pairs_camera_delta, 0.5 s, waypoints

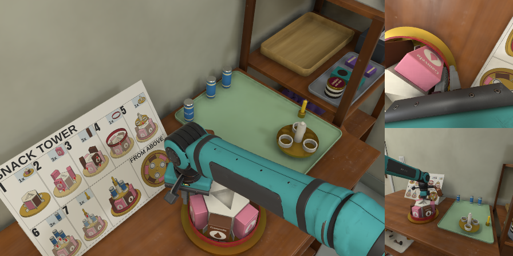R -8 187 1002, 1 67 75, -97 -18 17, 7. Camera 918, -1 -66 -75

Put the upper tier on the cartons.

position x=+14 y=-74 z=-69 grip=+33
